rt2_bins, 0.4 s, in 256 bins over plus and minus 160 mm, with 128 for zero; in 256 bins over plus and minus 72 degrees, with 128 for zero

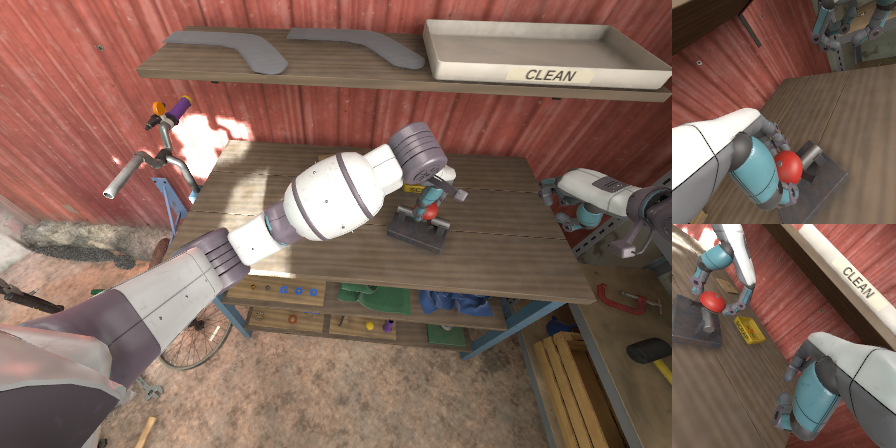R 724 -334 958, 35 -6 -93, 76 60 25, 9, tips 24 37 133, 26 79 136, 8 54 92. L 702 -64 906, 0 1 -100, -91 42 1, 50, tips 21 -21 153, 34 -92 154, 9 -92 154. Base. Camera 186 22 1438, 59 18 -79, 29 -96 0

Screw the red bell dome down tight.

0 128 128 128 128 128 128 236 128 128 128 128 128 128 128 128 128 128 128 128 128 128 73 180 128 128 128 128 128 128 128 128 128 128 128 128
